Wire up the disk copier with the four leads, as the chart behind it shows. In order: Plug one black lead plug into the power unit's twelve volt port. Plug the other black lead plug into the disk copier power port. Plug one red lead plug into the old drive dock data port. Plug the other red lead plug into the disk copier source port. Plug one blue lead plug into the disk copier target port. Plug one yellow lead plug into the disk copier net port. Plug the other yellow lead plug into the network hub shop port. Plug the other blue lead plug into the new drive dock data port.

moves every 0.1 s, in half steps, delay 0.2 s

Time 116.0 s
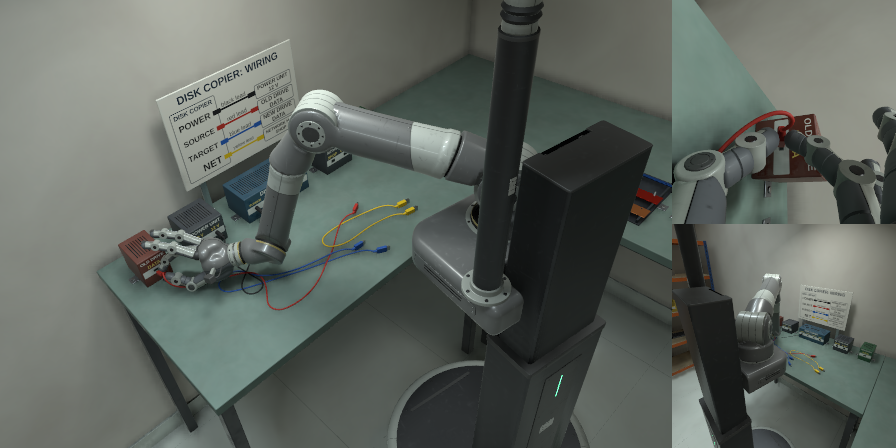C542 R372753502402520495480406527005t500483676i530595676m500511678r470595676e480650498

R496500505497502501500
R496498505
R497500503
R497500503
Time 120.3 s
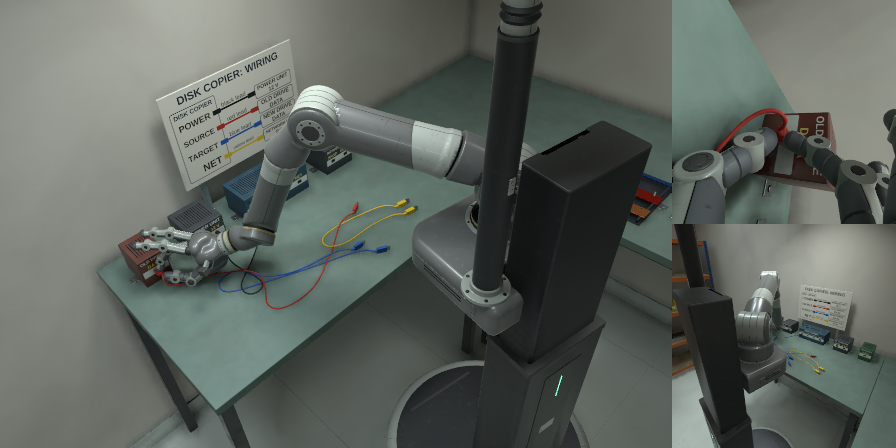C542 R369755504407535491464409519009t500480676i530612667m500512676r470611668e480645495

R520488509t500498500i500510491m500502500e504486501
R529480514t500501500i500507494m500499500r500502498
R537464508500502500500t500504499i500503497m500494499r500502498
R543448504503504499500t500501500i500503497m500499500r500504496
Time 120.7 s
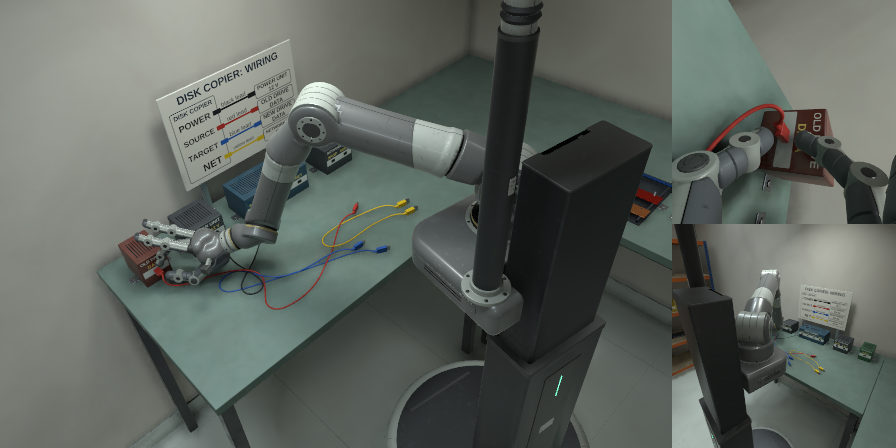C542 R372753506407535491464409519021t500477676i530621661m500521678r470620661e482641496

R556430504503508491500i500505496r500505496
R570418511504512482500i500503497
R580418519504514476500i500504497e570380460
R585426523504514470500e581388462
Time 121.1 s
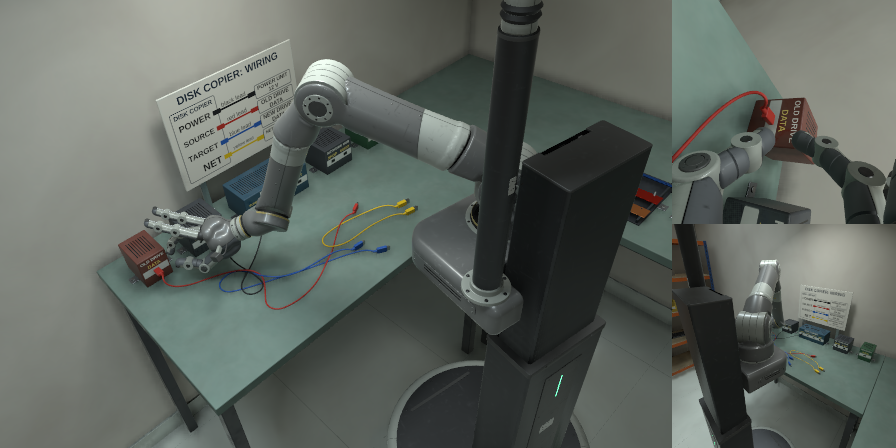C542 R383741507408539496461410519017t500478676i530623659m500519678r470621660e490622493

R587438530503514465500e586398470
R591446537504514463500e588412477
R597460543507516462500
R599472544509516461500
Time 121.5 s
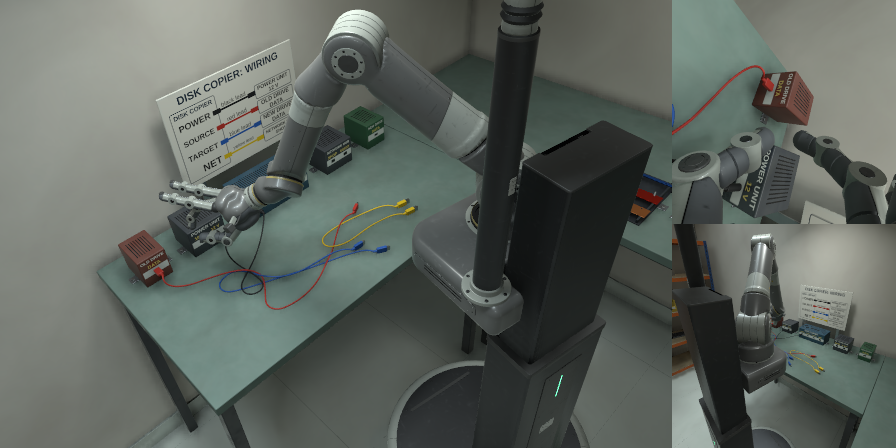C542 R402726513419558506444420522018t500478676i530624658m500520678r470623658e508600486

R600486547509516461500
R602496549509518461500
R601506551509518461500
R601514551509518461500
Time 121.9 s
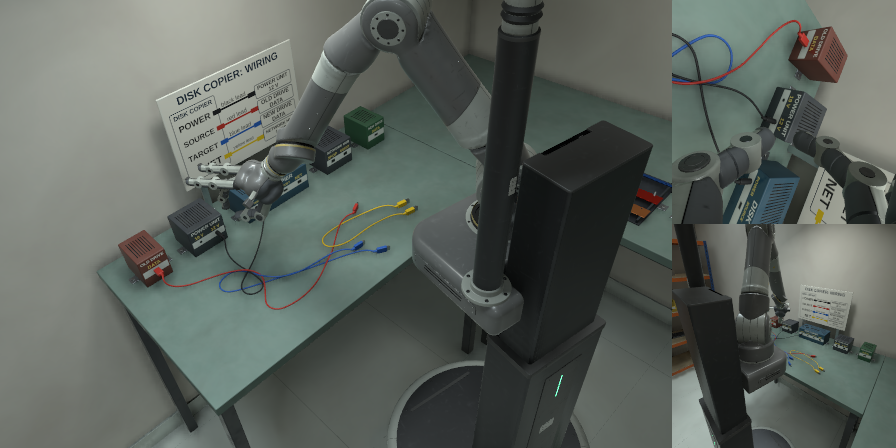C542 R424721524439577519427436525018t500478676i530624658m500520678r470623658e523590485

R598522552508520463500
R598530552508520463500
R598536552508518463500
R596542554508518463500
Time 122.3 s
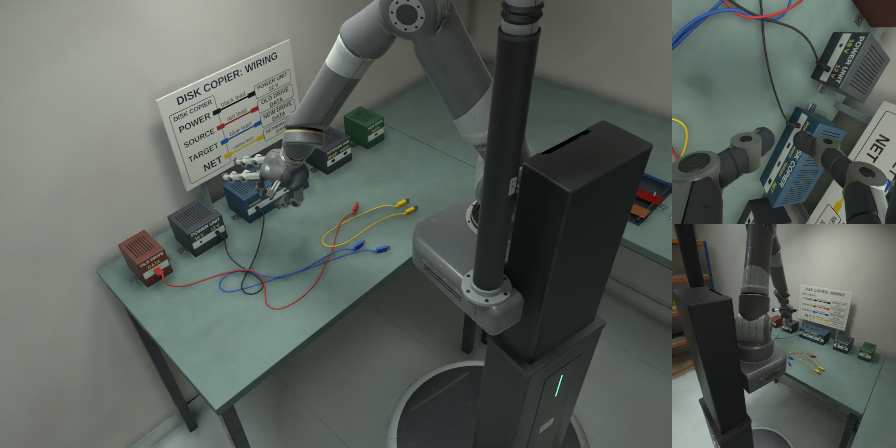C542 R447725535465589531417456533018t500478676i530624658m500520678r470623658e527588485

R593548555508516463500
R591550554508516465500
R587554548508514465500
R576554545507512467500
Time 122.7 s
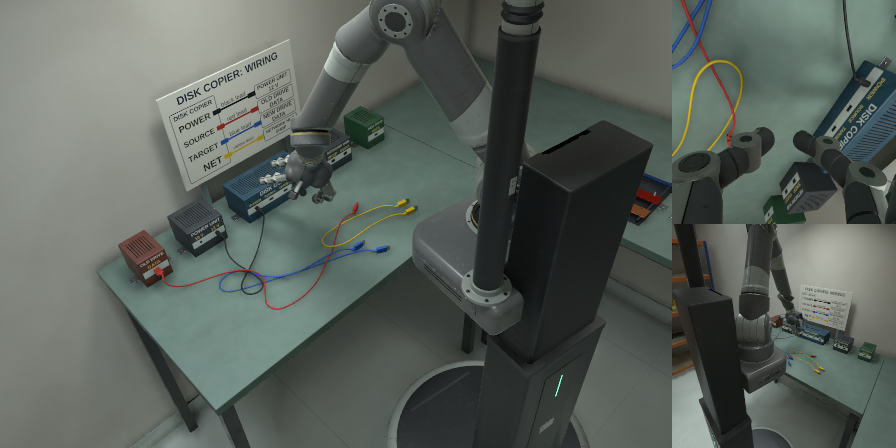C542 R468735547493592538412476542018t500478676i530624658m500520678r470623658e519592487

R557552536507510473500
R540546526506506481500e453540514
R521526513503504491500e474524508
Re491508501
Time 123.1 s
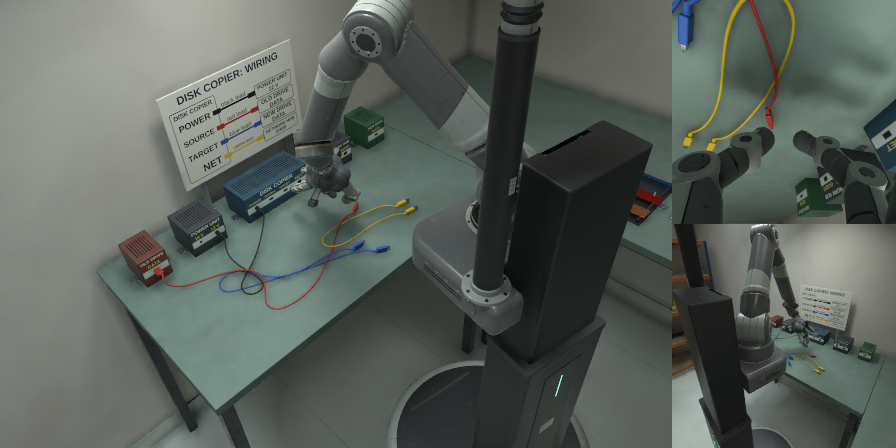C542 R484746556517589542413493548018t500478676i530624658m500520678r470623658e508601490

hold
hold
R506516506508494494500
R513530513518488491500
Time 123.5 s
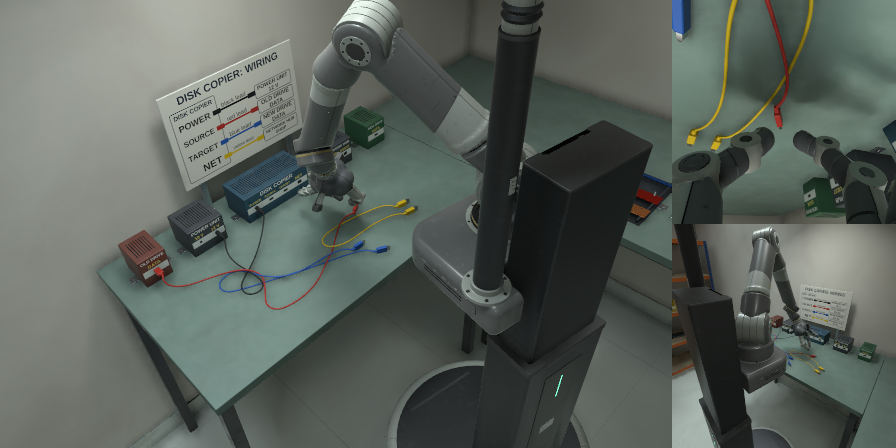C542 R485748557519588543413495549018t500478676i530624658m500520678r470623658e507602490

R513536513520486490500
R513534513520486490500
R516534516520484490500
R514532515520486492500
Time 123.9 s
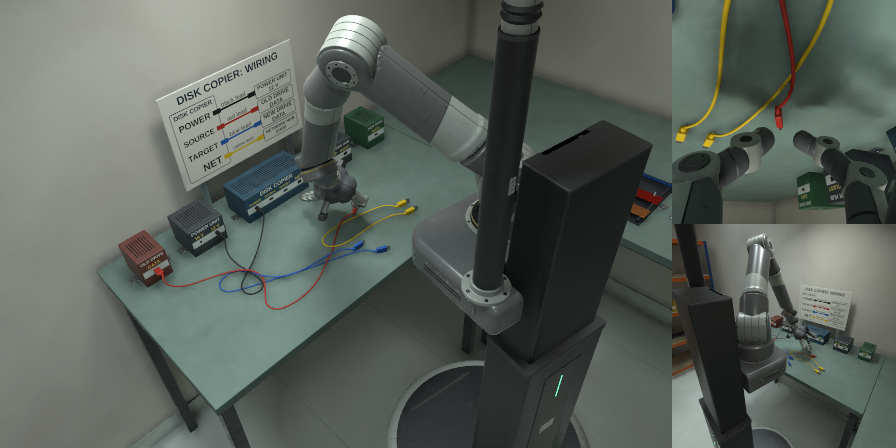C542 R488754560521582554409496542018t500478676i530624658m500520678r470623658e495613479

R508528509514492496500
R501522503505496497500
R500516500
R501510498
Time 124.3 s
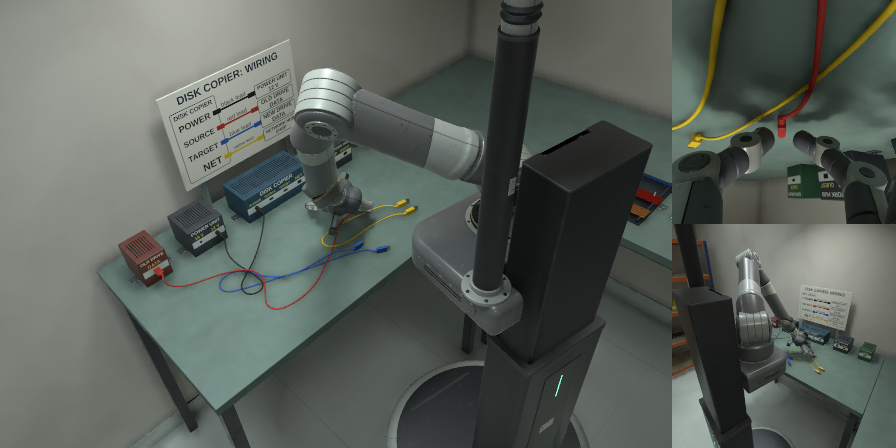C542 R490760563520574564406496534018t500478676i530624658m500520678r470623658e486626467

R501506492
R501504490
hold
hold
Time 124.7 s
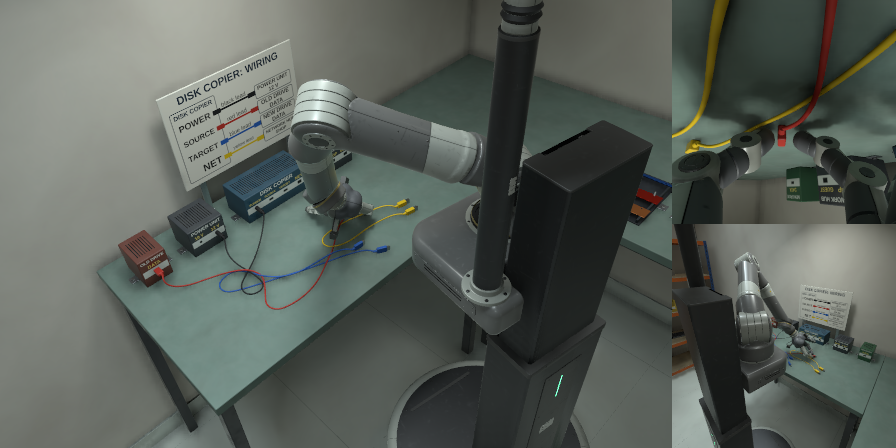C542 R490762562520574564406496534018t500479676i530624658m500520678r470623658e486627466

R501504498t500503500m500496500
Rt500504500
Rm500495500
Rt500504500m500495500
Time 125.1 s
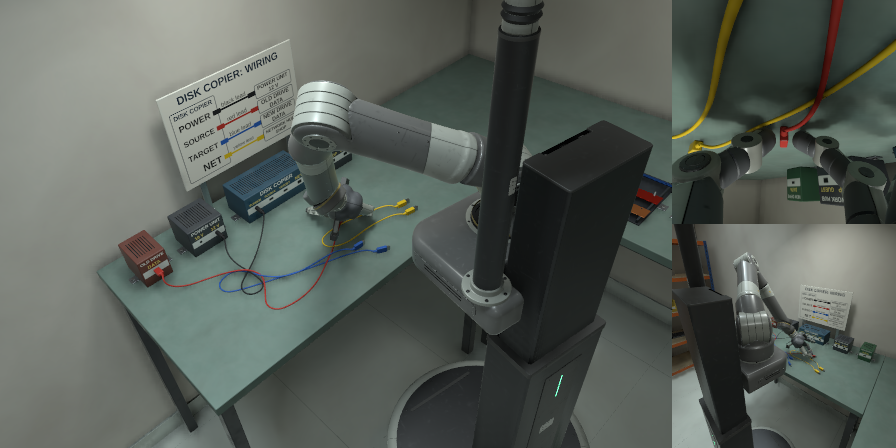C542 R490762562520574564406497534013t500480675i530624658m500517678r470623658e486627466

Rt500504500m500495500
Rt500504500m500495500
Rt500499500m500499500
Rt500505498i500499500m500492497r500500499
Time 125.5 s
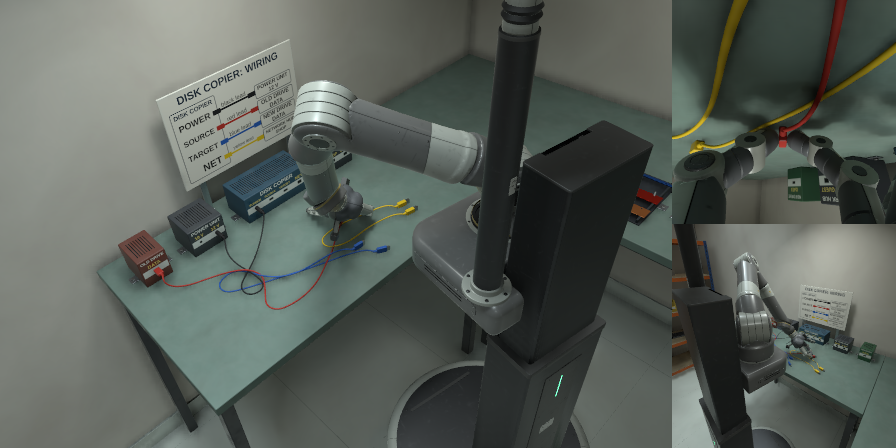C542 R490762561521574564406497534007t500483676i530624658m500513678r470623658e486627466

Rt500510496i500496503m500485493r500496503
Rt500514495i500493506m500481491r500493506
Ri500493505r500493505
Ri500494505r500495504
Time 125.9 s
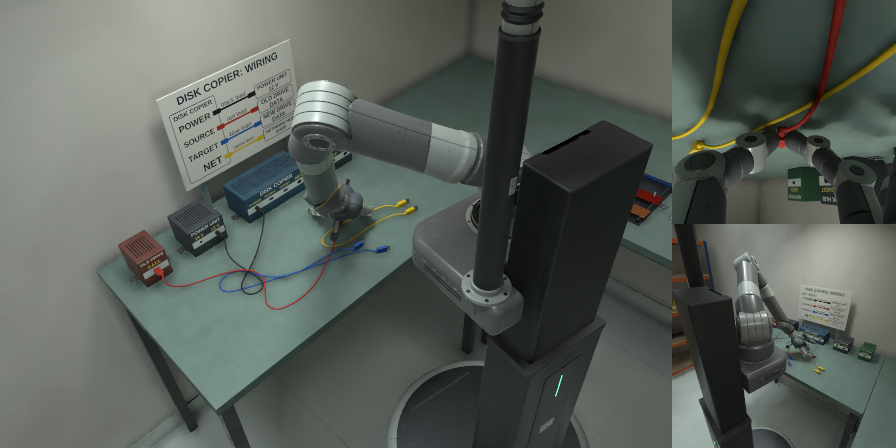C542 R490762561520574564406497534004t500484675i530617664m500511678r470616665e486627466

Ri500493505r500495503
Ri500492506r500494504
R500504500500500500500
Ri500494504r500494504
hold
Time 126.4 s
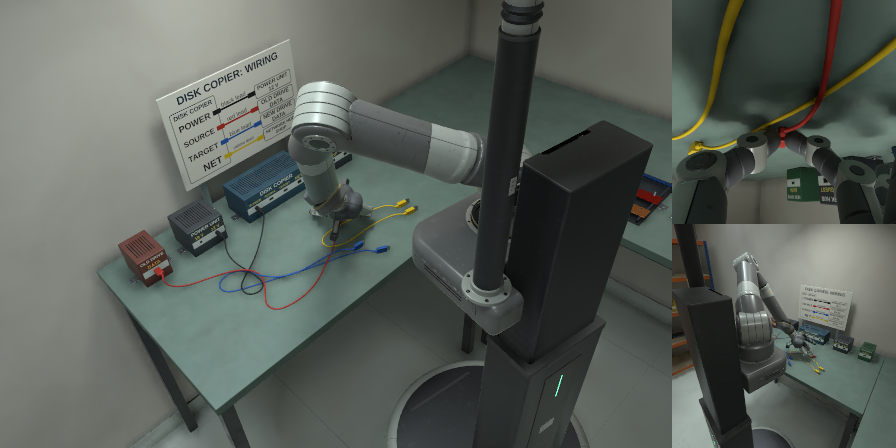C542 R490762561520574564406496534003t500484675i530614666m500511678r470608670e486627465

R502500501
R504482501r500499500
R504460501
R499450502497500501500t500510496i500501499m500484493
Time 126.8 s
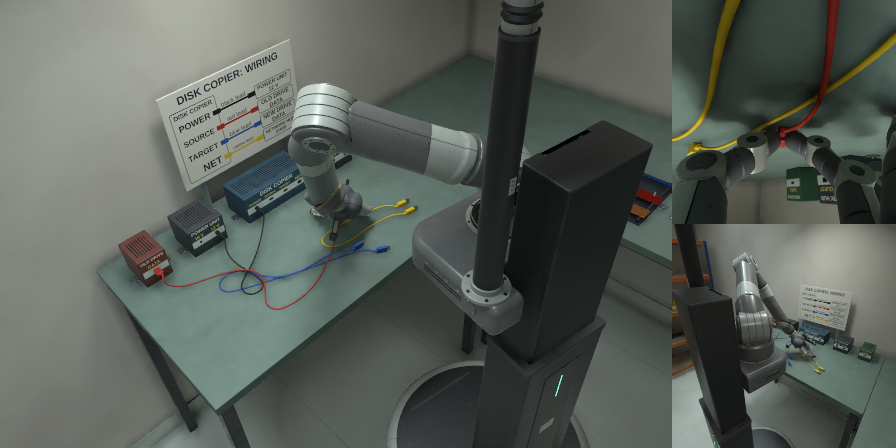C542 R489761561519574564406495534003t500484675i530609670m500511678r470603673e487626465

R493452502495500509500t500506498m500490496r500496502
R477442505489498526500m500491496
R463432511483496538500t500505498r500496502
R456436512478492545500t500507498m500489496r500497501
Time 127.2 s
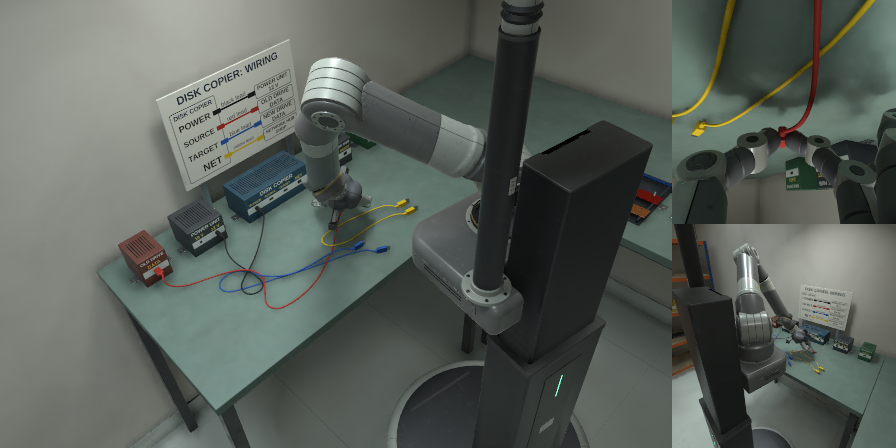C542 R488751562515577562406491533004t500484676i530602674m500511678r470601674e496612468

R451450515479488550500t500508497m500487495
R446460511479486550500t500509497m500486494r500498501
R442468508479484550500t500510496m500484493r500497501
R447478512477484549500t500511495m500482491
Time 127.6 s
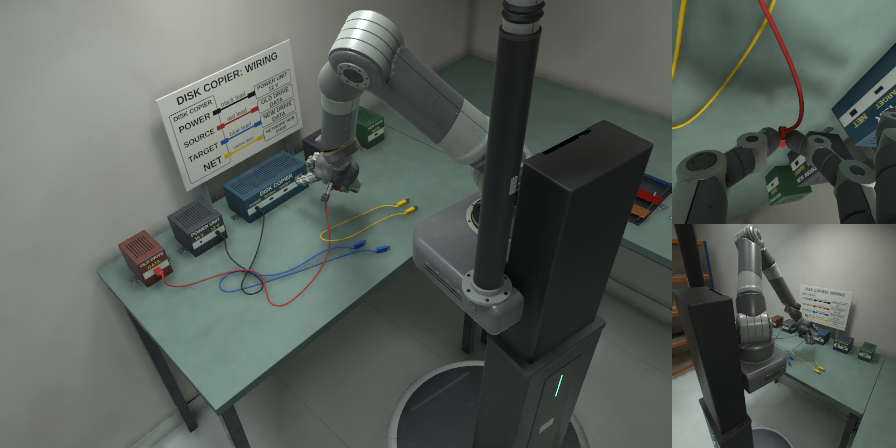C542 R477739564482585549412464530004t500484676i530602674m500511678r470597675e507600474

R448486510477484549500t500512495m500481491e503504573
R449494506478482552500e493518584
R453504501478482552500e486532597
R458514500479482550500
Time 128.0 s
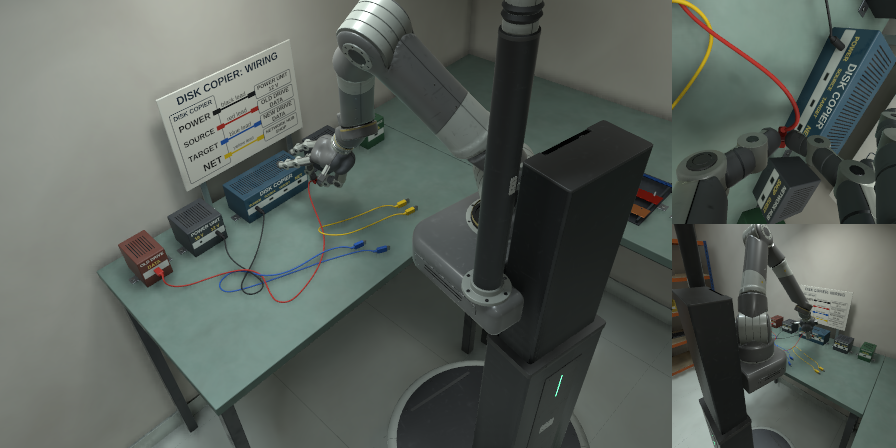C542 R464734565447579532426439529003t500484676i530602674m500511678r470594676e508600488

R458526499481482551500
R461538495483482551500
R465548492486482552500
R468556494492482550500e495620633
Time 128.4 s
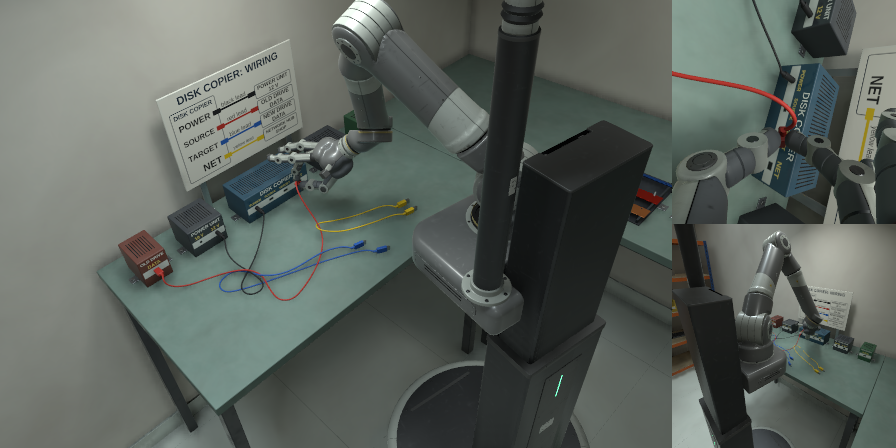C542 R454737564419558513448420531003t500484676i530602674m500511678r470594676e505613512

R473560497498484544500
R476556502501486534500
R480544510502488524500
R484528511502492513500
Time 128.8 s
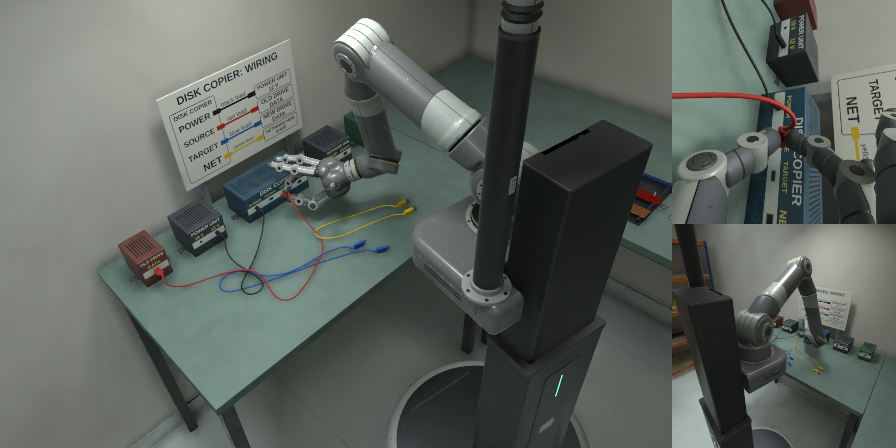C542 R447748563404529500473408529003t500485676i530602674m500511678r470594676e505637536

R489516509
R494506504t500508497m500487494
Rt500505498m500492496
hold
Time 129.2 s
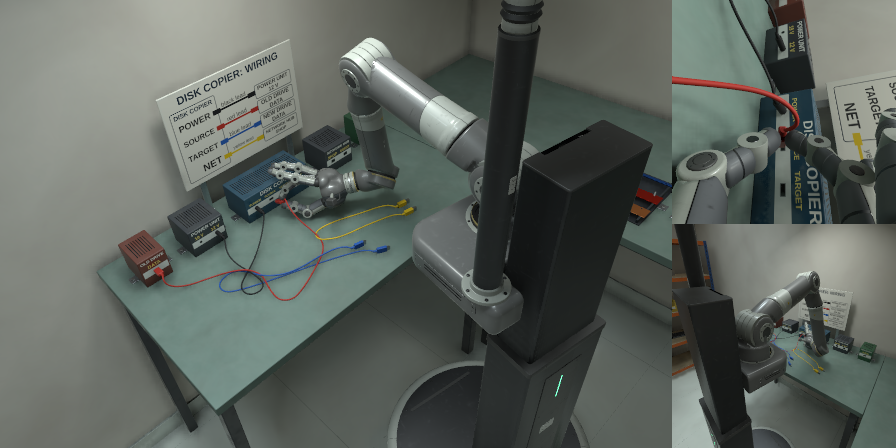C542 R443753565402520496479406527003t500484676i530602674m500511678r470594676e506644541

Rm500491496
R500500500i500506496r500501500
R497500503
R493500508497500501500
R490502509
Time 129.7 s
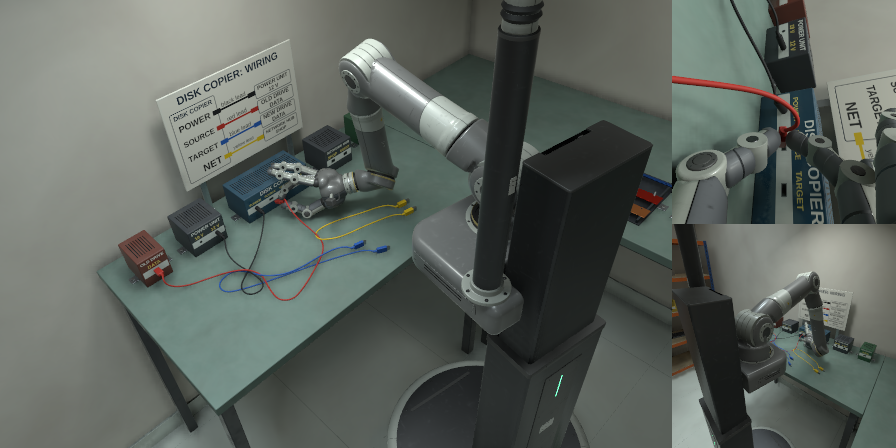C542 R443753566402520496479406527004t500484676i530602674m500512678r470595676e506644541

R490502509
R494502506
R494502504
R496502505498500499500
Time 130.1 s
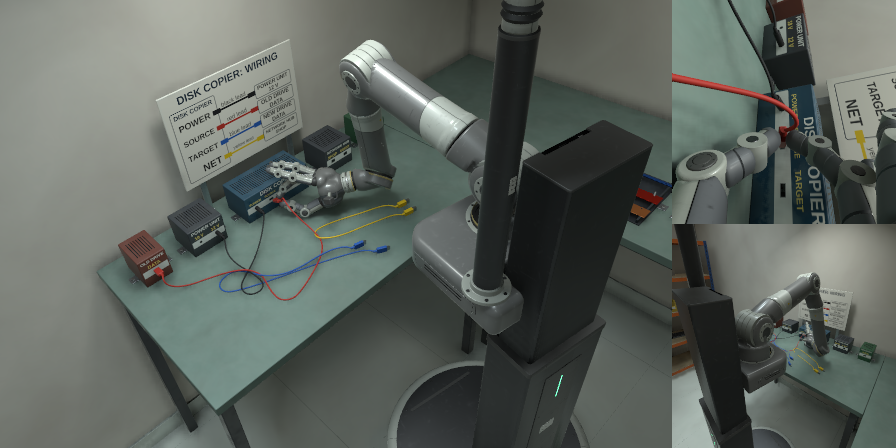C542 R441753568402520495480406528004t500484676i530603674m500512678r470595676e506645541

R496500505
R497500503497502501500
hold
R499500502503498499500
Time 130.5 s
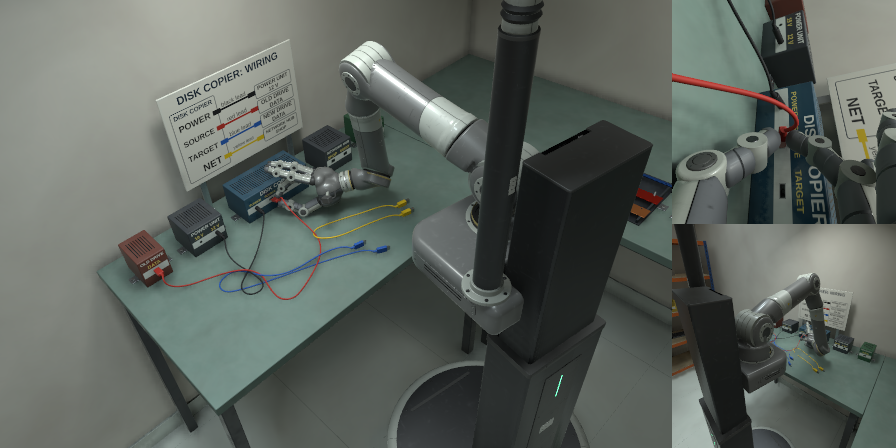C542 R440754569402520495480407529004t500484676i530603673m500512678r470595676e506646541

R499500502506496496500e488496485
R498502499507496492500
R498506499508496488500m500489496
R497506501510494489500
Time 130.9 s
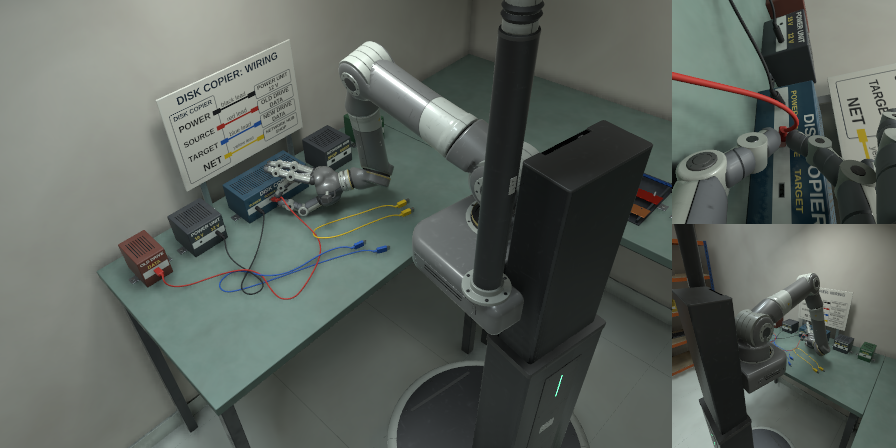C542 R440754569403522494477406527004t500484676i530603673m500512678r470595676e504645539

R497506503512494489500t500507497m500488495
R497506503510496491500t500508497m500486495
R495506503503498491500t500510496m500485494
Rt500511495m500483493
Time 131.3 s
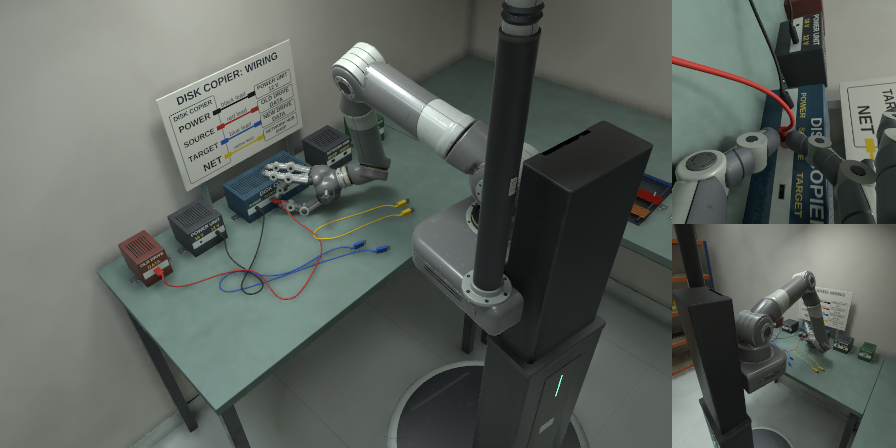C542 R440755569405530492469407518004t500484676i530603673m500511677r470595676e501644535

R494504504497500495500t500513495m500482492r500499500
R494504506499500496500
R492504506501500496500
hold
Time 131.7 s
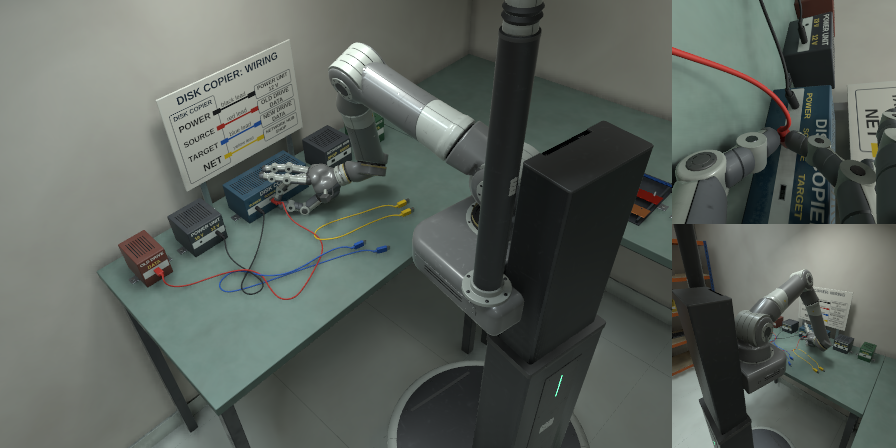C542 R440756569406534491465408518004t500483676i530603673m500511677r470594676e500643533

hold
R491504508t500516493m500480491r500501500
R489504509501500498500t500518492m500476489
R488504511t500519491
